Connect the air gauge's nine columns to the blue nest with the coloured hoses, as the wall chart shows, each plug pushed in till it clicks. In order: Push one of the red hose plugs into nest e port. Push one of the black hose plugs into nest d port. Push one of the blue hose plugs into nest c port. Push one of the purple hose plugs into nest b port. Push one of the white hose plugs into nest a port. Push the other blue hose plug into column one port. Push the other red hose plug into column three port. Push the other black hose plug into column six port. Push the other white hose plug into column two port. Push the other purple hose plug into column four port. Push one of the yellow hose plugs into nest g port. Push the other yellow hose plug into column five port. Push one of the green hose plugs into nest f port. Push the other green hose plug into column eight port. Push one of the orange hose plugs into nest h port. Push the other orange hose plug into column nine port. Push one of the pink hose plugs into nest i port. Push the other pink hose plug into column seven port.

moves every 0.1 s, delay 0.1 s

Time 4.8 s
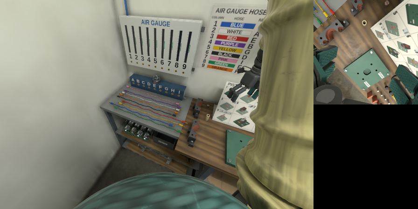C545 R609596360501600499598500518112e533460306

hold
B501500503
B502500510
B505500520
R498500501 B508500530
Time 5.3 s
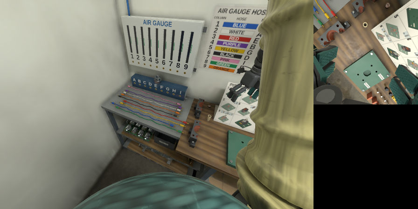C545 R609596360500600500598500518112e534460306

B510500540
R498500501 B512501549
R498499500 B514501557
R498499501 B515501562
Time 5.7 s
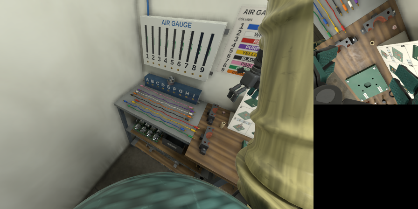C545 R609596360500600500598500518112e535460305

B517501569
B519501574
B520501579
R498500501 B520502581
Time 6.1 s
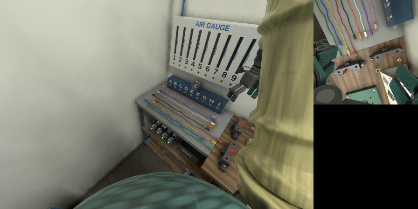C545 R609596360500600499598500518112e535461304

B520502582
B521502580
B520502579
B519501576
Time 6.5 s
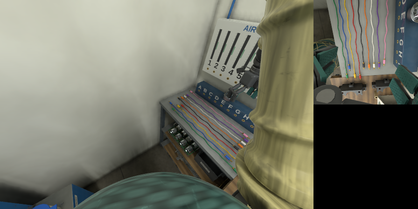C545 R608596360501600499598500518112e535461304

B518501571
B517501567
B516501562
R500499499 B514501554
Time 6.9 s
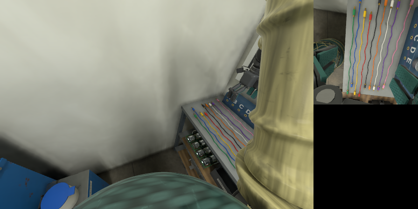C545 R608596360501600499598500518112e535461305

B511501545
R501499497 B509501536
B506501526
R501500499 B504500516
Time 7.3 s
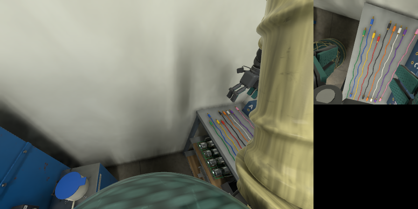C545 R609596360501600499598499518112e534461305

R502500498 B503500506
B509500496
B521500487
B534500478
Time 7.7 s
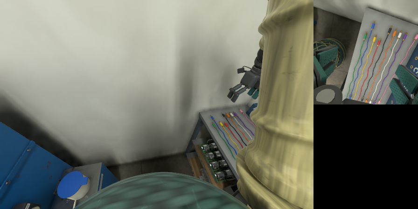C545 R609595360501600500598499518112e533461306

B545499470
R500501502 B554498464
B558498463
B559498465
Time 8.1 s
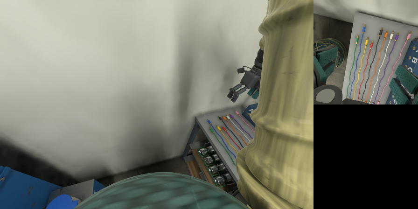C545 R609596360501600500598500518112e533460303

B556498468
B548499472
B537499479
B525500486
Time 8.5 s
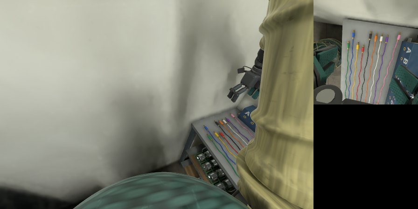C545 R609596359500600499598500518112e533460303

R499498497 B511500494
B502500494
B499500489
B499500480
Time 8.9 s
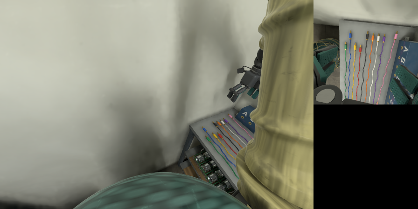C545 R609596360501600499598500518112e533460306

B499500471
R501501500 B498500463
B498500455
R501499498 B498500448
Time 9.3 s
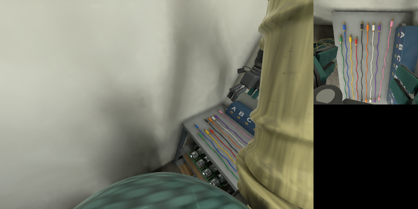C545 R609596360501600499598500518112e532460306

R501499499 B498500441
B498500435
B498500430
B498500425
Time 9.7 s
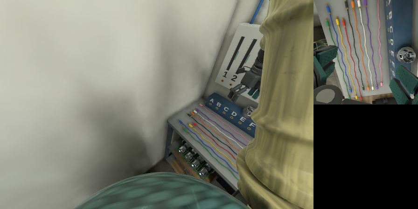C545 R609596359500600499598500518112e531460307

R500499498 B498500422
R500500499 B498500419
B498500416
B498500416
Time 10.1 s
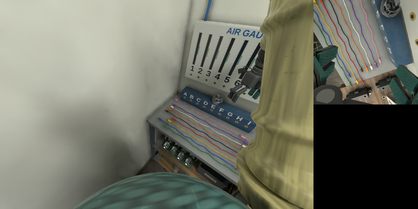C545 R610596359500600499598500518112e531460307

B498500417
B498500418
B498500420
B498500421
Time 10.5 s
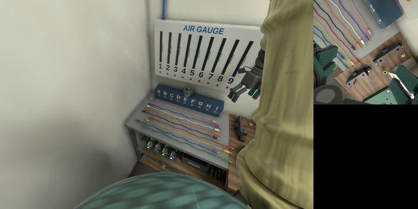C545 R610596359500600499598500518112e531460307

B498500425
B498500431
B498500436
B499500441
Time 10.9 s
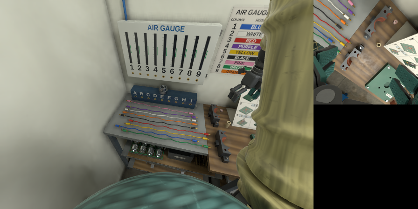C545 R609596359500600500598500518112e532460307

R499499500 B499500448
B499500455
B499500463
R498499501 B499500471
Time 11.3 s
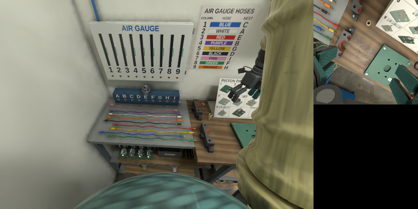C545 R609596359500600500598500518112e532460306

R498500501 B499500480
B500500489
R498500501
hold
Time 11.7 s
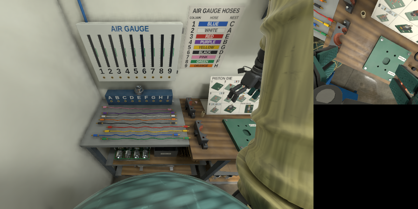C545 R609596360500600500598500518112e533460306

hold
hold
hold
hold
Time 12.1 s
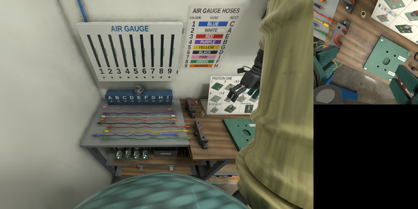C545 R609596360500600499598500518112e533460306

hold
hold
R497500499499499500500
R494501499498498501500e500500499
R490502499496497501500e502499499
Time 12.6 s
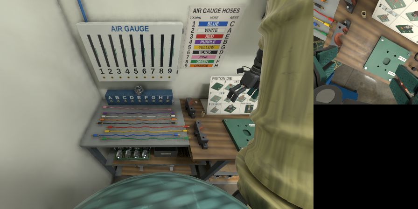C545 R608596360500600498598500519112e533460306

R487502498495496501500e502499499
R485501498493495501500e501499499
R482502497492495500500e501499498
R480502497491494500500e501499498
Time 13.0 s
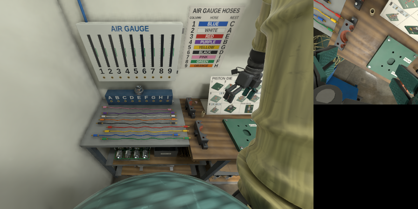C545 R603597359499599490597503525112e534460305

R478501496490492500500e502499499
R477501497489492499500e502499499
R474501498488492497500e503499499
R471501500488491495500e503500500
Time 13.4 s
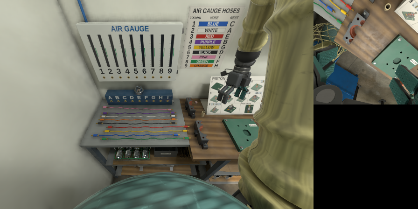C545 R593598358503597475594507535112e534459305

R468503505489491494500e502501503
R463507510491493493500e502503506
R457513515495495493500e503505509
R450518518499497494500e503506511
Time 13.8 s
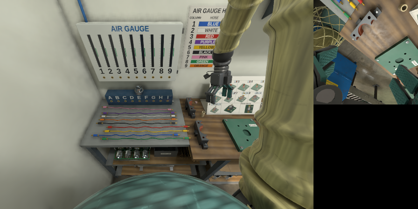C545 R578600361516591462589503545112e534460306

R443522518502498495500e503507513
R437524517504500496500e503509515
R431524516505501498500e503509515
R428522513506501500500e504510515
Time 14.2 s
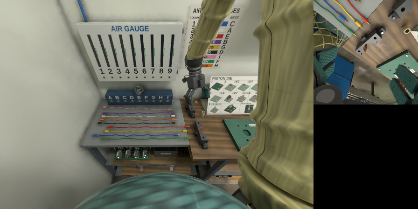C545 R553609369524591465588495547112e534463311

R425519509507502501500e504509514
R423517504507503502500e505509515
R422513501507503504500e506509514
R422510497507503506500e506509513
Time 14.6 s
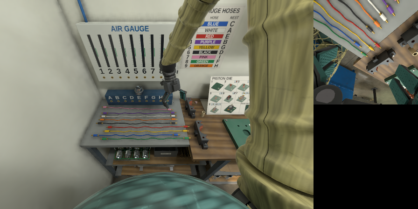C545 R521617373524593473589490544112e534468318

R423506493507504506500e507509513
R427501490506504507500e509509514
R432498487505503508500e512510514
R441495485504501508500e515510515
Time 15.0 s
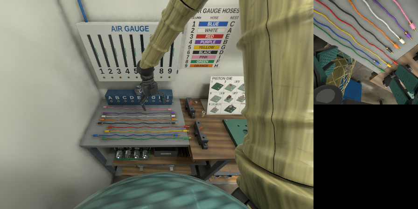C545 R489619371516597481592493539112e535472323

R451493485503498507500e519512516
R460490487503496506500e523512516
R470490489503495506500e526513516
R479488492504494505500e528512515
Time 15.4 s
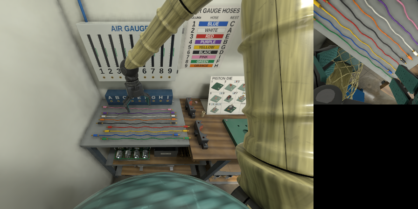C545 R468616365508599487591498542112e541476329

R485488495504493505500e527512514
R489489498504494504500e524511512
R492490500504495503500e521510510
R493491501504496503500e518509508
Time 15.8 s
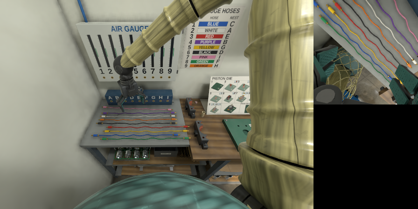C545 R462611363503600494587500550112e551481335

R495491501504496502500e515507505
R497493501503497502500e511506504
R498496501e508504503
R498498500501499501500e504502502
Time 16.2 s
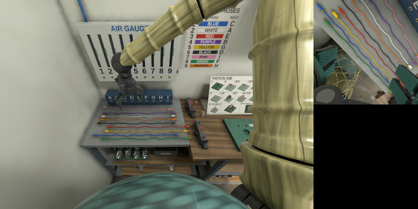C545 R460607364500600499584500554112e557484337

hold
hold
hold
R500499500500500500460
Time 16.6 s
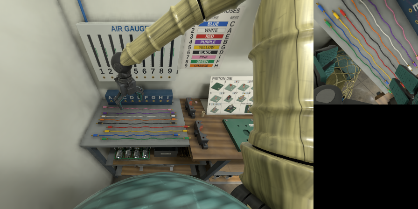C545 R460607364500600500584500555112e558485338

R500499500500500500460
R500500500500500500460
R500500500500500500460
R500500500500500500479
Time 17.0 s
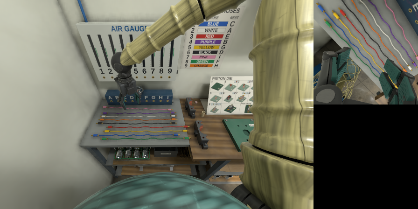C545 R460607364500600500584500555063e558485338

hold
hold
hold
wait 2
R489511500500493500500
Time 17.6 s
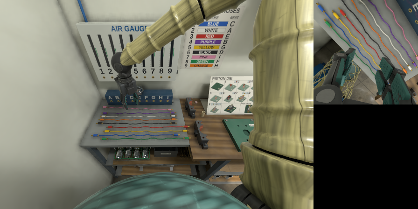C545 R460607364500600500584500555055e558485337

R477523501500485500500
R472529503500482499500e473524522
R472529503500482500500e475526521
R474528502500482500500e475525518
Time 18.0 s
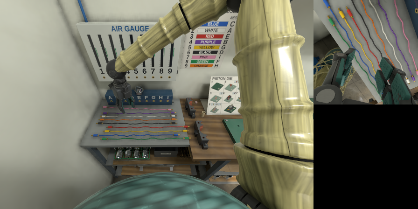C545 R451617365501600500571500571055e551491343

R474527502500482500500e474525517
R472527502500482501500e475525516
R472528502500482501500e476526515
R474528502501482500500e475527513
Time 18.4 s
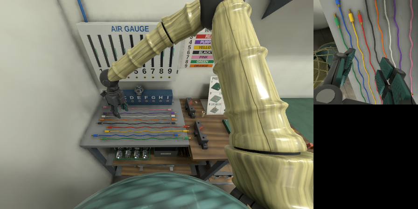C545 R440629366500600499549501587055e540502351

R474528502501481500500
R473528501500481501500
R473529502500482501500
R474531503501482500500e475531510
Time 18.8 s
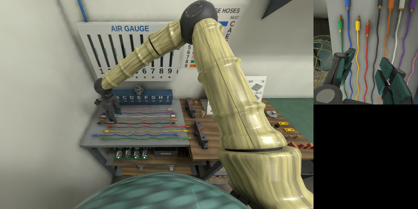C545 R428641367501600499523501597055e529514357

R475531502501483500500
R481525501500487501500
R488516501500492501500
R495507500
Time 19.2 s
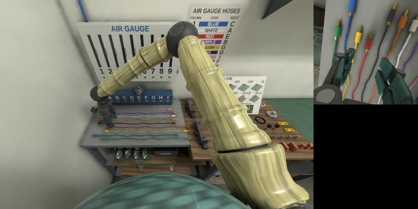C545 R419653368501600499501501600055e519527360

hold
hold
hold
hold
R500511500500499500483
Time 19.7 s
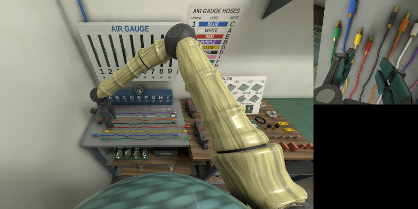C545 R418654368500600500500500600055e517529361

R500523500501499500471
R499528500e493518504
R499525500500500500495e495517504
R500521499e494512502
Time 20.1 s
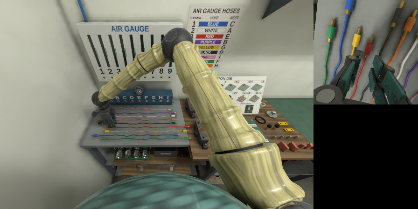C545 R418662368501600500499500600026e515533362

R500517499e495509501
R500510499e498506501
hold
hold
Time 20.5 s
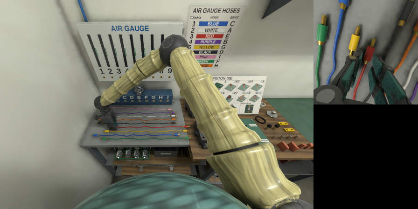C545 R418669368501600500499500600024e513537363

R500499500500500500476
hold
hold
hold
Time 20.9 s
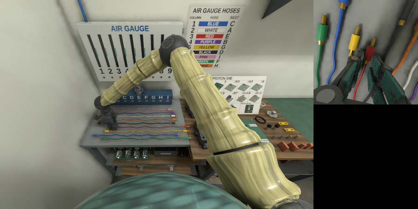C545 R418669368501600500499500600014e513537363

hold
hold
R501484500
R502468501500502500500
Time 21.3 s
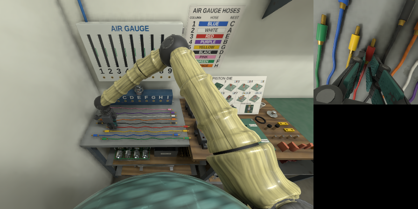C545 R418668368501600500499500600013e513537362

R507457505500508500500e517471495
R512455509500513500500e522471495
R516453513500516500500e526469494
R517453513500518500500e526470493
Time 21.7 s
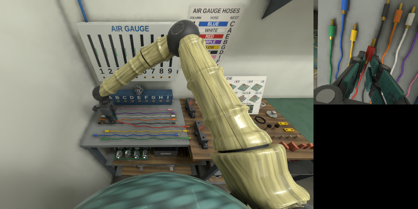C545 R422650371500600501512499599013e520526360

R517454513500519500500
R517456513500518500500
R517462514499518500500
R517469514499518499500e518481492
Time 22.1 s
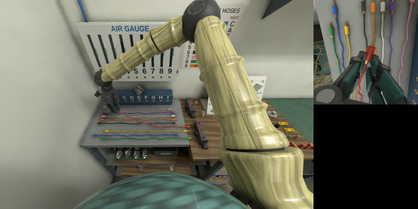C545 R429631377499600501539499592013e530513356

R517478514500518499500e516486494
R517484514500518500500
R517490513500518500500
R517493513500519500500
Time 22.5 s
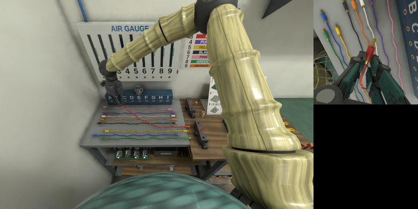C545 R437622383500600500562500578013e537506353

R517497514500519500500
R517500514500518500500e508496498
R517503514500518499500e508498499
R517505514500518499500
